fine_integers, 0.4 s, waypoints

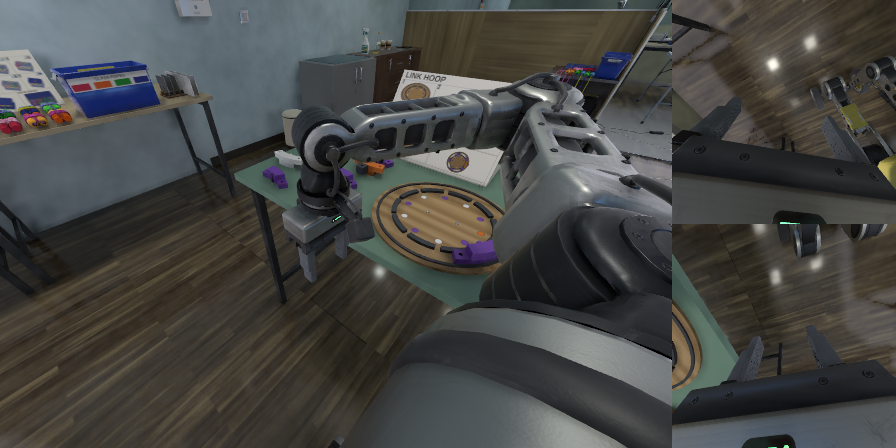R 309 -253 107, 0 0 -100, 2 100 0, 60. L 360 330 143, 0 0 -100, -60 -80 0, 110. Base. Head -46 40. Camera 99 -61 428, 54 -55 -64, -72 -70 0
30891,-25272,10710,-292,-31404,-18,5989,35985,32994,14281,29760,-9957,-22,11000,0,0,0,-7974,6987

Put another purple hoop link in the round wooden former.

30924,-25279,10688,-289,-31398,-19,5989,36057,32929,14276,29761,-9956,-31,11000,2063,-75,-805,-7974,6988
